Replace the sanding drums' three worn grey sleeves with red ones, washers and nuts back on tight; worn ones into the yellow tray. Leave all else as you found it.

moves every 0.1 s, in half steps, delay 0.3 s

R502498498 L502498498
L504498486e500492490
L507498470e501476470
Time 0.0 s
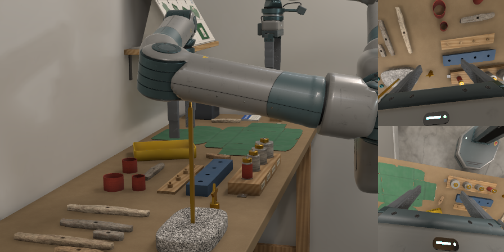C511 R563563733500600500473500404128e647497744 L495584642500600500527500596128e490537559

L512498442e498476440
L517498412e496480418
L521498389
L524498371
L524498365
L526498365
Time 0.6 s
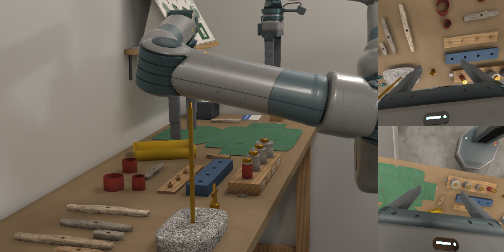C511 R563563734500600500473500404128e647497744 L496584634500600500527500596128e489533548

L526498375
L523498389
L519498409
L514498430
L509498454
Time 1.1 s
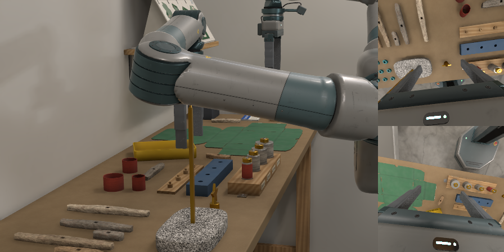C511 R563563733500600500473500404128e647497745 L501584609500600501527500596128e490535525

L505500474
hold
L502500494
hold
L502498496
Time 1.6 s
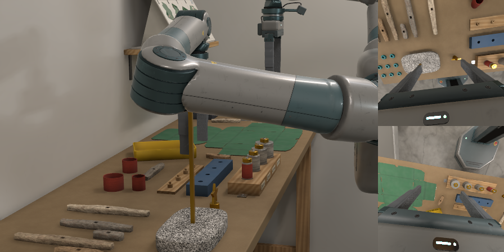C511 R563563733500600500473500404128e647497745 L503584599500600500527500596128e492536517

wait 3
L502496496
hold
hold
L502498496
hold
hold
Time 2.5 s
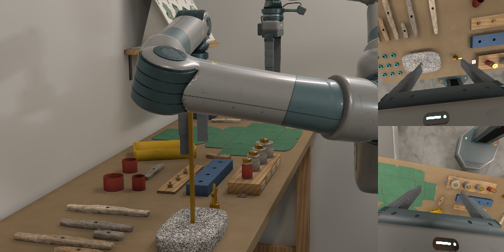C511 R563563734500600500473500404128e647497745 L503584598500600500527500596128e492536516

B500499500
B500494500
B500485499
B500474499
B500464499
B500455498
B500447498
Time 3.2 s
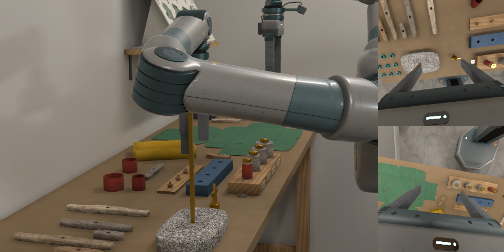C511 R564562738500600500473500404128e649497750 L504584602500600500527500596128e493536522

B500441497
B500435498
B500431497
B501429497
B501428497
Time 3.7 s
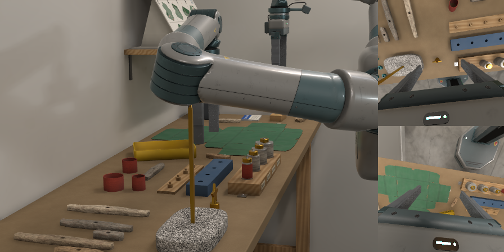C511 R573563766500600500472500404128e658497776 L512584631500600500528500596128e500536549

B500429497
B500431497
B500435497
B500441498
B500448498
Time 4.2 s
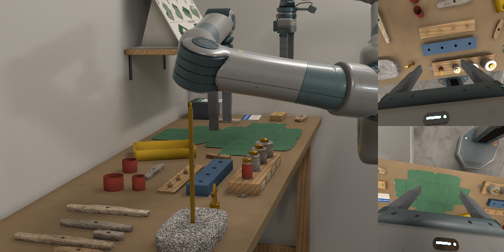C511 R584563802500600500471500404128e669497811 L522584668500600500529500596128e509536586

B500456498
B500464498
B500474499
B500484499
R500496494
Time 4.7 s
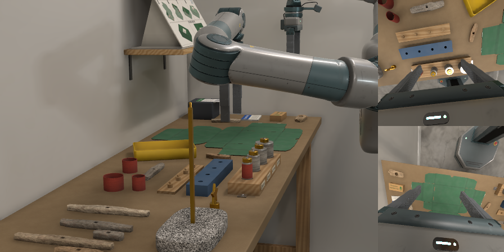C511 R592563826500600499471500404128e676497832 L529584692500600500529500596128e515536608

hold
hold
hold
hold
hold
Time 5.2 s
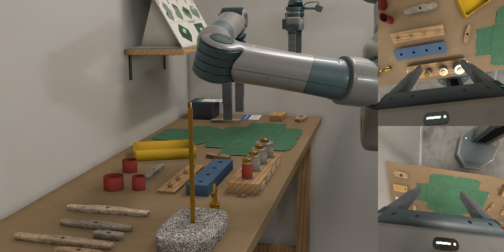C511 R594563831500600500471500404128e679497840 L530584697500600500529500596128e517536615

hold
hold
hold
R502498498
R504500500
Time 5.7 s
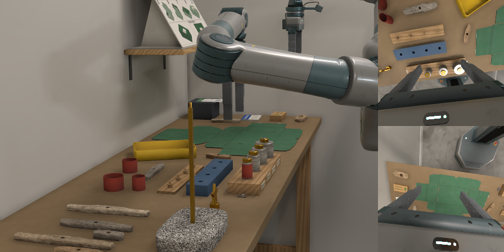C511 R594563831500600500471500404128e679497840 L530584697500600500529500596128e517536616

R506500500498502502500
R508502500498504502500
R510504500496506502500
R514506502496508502500
R516508504494510504500
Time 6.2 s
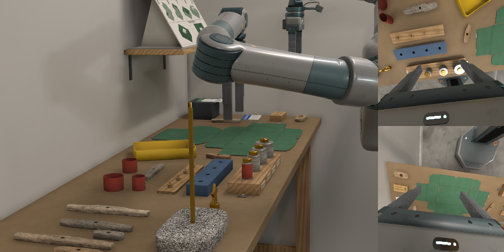C511 R595563831500600499470499405128e680498840 L530584697500600500529500596128e517536616

R518512505494510504500
R520514505492512506500
R520518503490512506500
R520520501490514506500
R520524499488514506500
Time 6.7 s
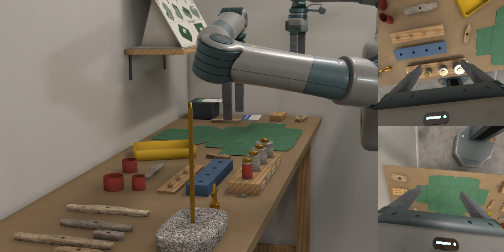C511 R597565832498600496465495406128e683501841 L530584697500600500529500596128e517536616

R518528497486514506500
R516530494484514506500e525566523
R512534492484512506500e521572525
R508536486484512506500e517574525
R505538482482512505500e509580526
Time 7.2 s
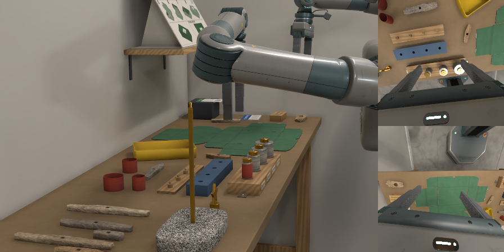C511 R600569833493599488457486411128e689511845 L530584697500600500529500596128e517536616

R499538476482510505500e503582526
R493540470480508503500e495590530
R487540466480506503500e487590530
R483538459480504503500e477592529
R477536453482502503500e469592529
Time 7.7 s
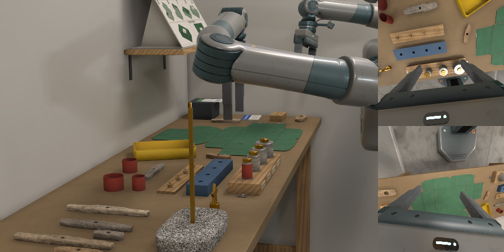C511 R601578830487596476451473417128e693528850 L530584697500600500529500596128e517536616

R472534447482500501500e459588529
R466530441484498502500e445588530
R462526437484496500500e435582528
R458520433486494500500e427576526
R458516431488492500500e419566524
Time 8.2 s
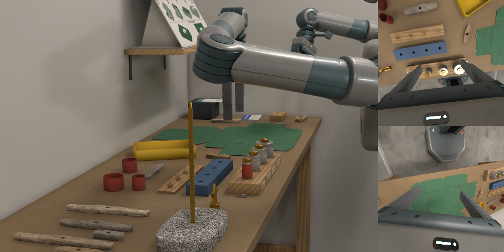C511 R596585822485592464450462422128e688545855 L530584697500600500529500596128e517536616

R456512427492490500500e413556519 Le500500502
R456508425494490498500e407544517 Le500500500
R456502423496488498500e400534515
R454496419500486498500e390522513
R458494421502486496500e388510509
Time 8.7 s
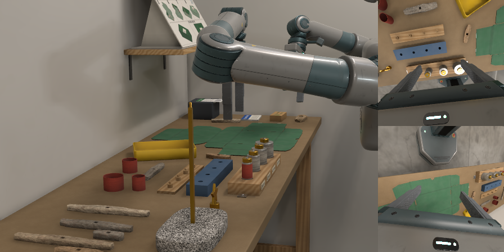C511 R588589809487589457453456423128e674557859 L530584697500600500529500596128e517536616

R462492423506486496500e392498505 Le500500500
R468488427508486496500e392488501
R472486431510486496500e396478497 Le500502498
R474484435512486496500e400468493 Le500500500
R478484439514488498500e404460489 Le500502500
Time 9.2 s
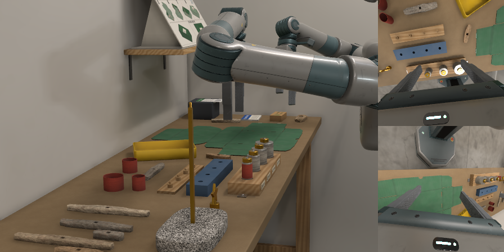C511 R581588796493590457458458419128e658559861 L530584697500600500529500596128e517535616

R480484443518488499500e406454485
R483482449520490499500e414448484
R487482454520490499500e419444480
R489482460520492499500e427442478
R491484464522494499500e433436476
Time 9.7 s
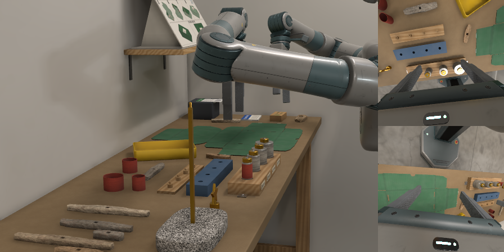C511 R576586784499594466466468412128e636552859 L530584697500600500529500596128e517535616

R493484470522494499500e441436476
R495484474522496501500e447438474
R497484478520496501500e457438475
R497486482520498501500e459440473
R498486486520498501500e465444475
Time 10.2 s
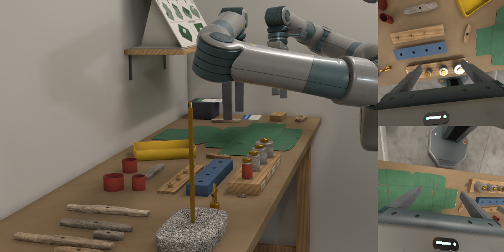C511 R574583778501598478469480407128e625542856 L530584697500600500529500596128e517535616

R498486490518498501500e469450475
R500488492516500500500e475454477
R500488494514500500500e481458479
R500490496512500502500e483464479
R500492496512500502500e486472486
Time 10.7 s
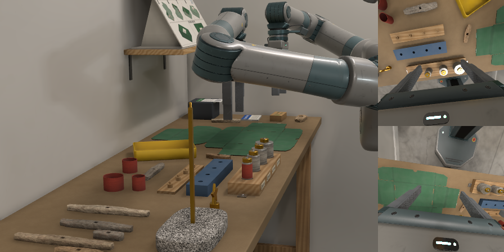C511 R573581775501600491471492405128e618531851 L530584697500600500529500596128e517535616

Re488480488
R502496498506500500500
R502496498
R502496498502500500500
hold
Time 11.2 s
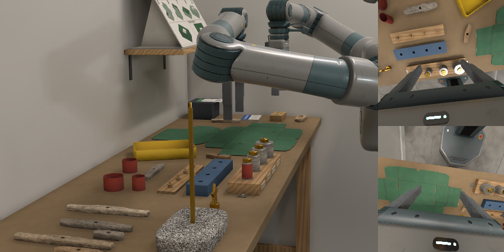C511 R572579774500600499471499404128e615524848 L530584697500600500529500596128e517535616

hold
hold
hold
hold
R504496498
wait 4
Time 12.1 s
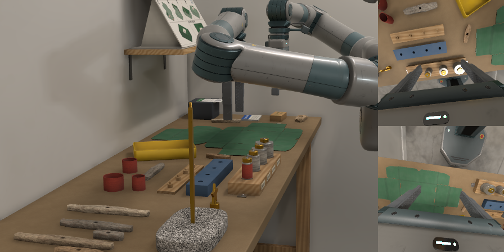C511 R573579774500600500471500404128e614522847 L530584697500600500529500596128e517535616

R497504480500506500493 L505502480500496500494e507494480
R489508458500514500479 L505506458500490500481e515486454
R480516423500526500500 L508514422500482500500e526492417
R471522395500536500484 L511520394500476500485e535504389
R464528373500544500500 L514526370500472500500
R460530363500550500484 L514528358500470500486
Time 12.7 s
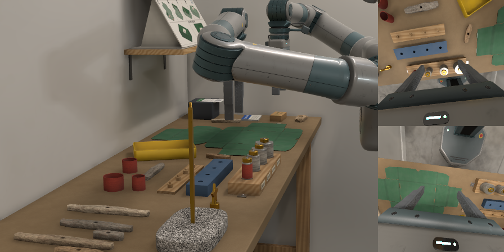C511 R572580772500600500467500406107e610521845 L531585694500600500527500596109e519533610

R460532359500552500500 L516528354500468500500
R460532357500552502484e387464379 L516528358500468500491
R460532357500552502500e394468373 L516524370500470500500
R460532357498552502485e402472367 L513522388498474500496
R462532359498552502500 L511516412498480500500
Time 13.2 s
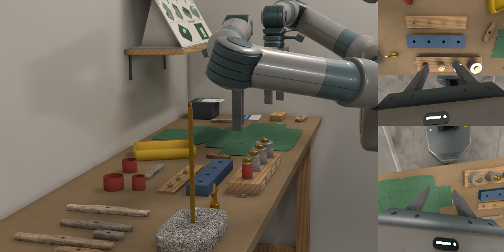C511 R565585751501600500444501417075e592515830 L532589673500600500511500599080e527537590

R462534367498550502493 L510512438498486500500
R467544387498542502500 L507506462
R475554413498532502500
R486554446498520502500 L504500494500498500500
R493548472
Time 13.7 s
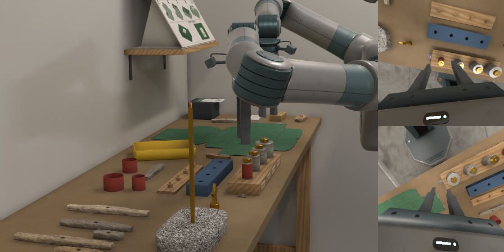C511 R557591724500600501419501441037e573509805 L534593652500600500494500600067e540542569

R498532488
R502516496498502500500
hold
R502500500
hold
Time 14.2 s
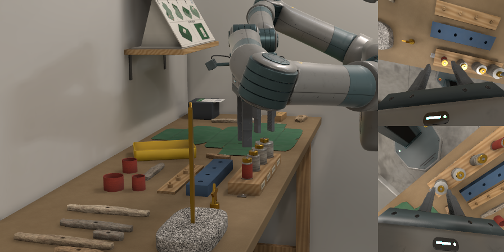C511 R554601712500600500411500453037e565512793 L535594649500600500492500600067e542543567

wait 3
R502498504 L502496504
L502496506
hold
L502498504
hold
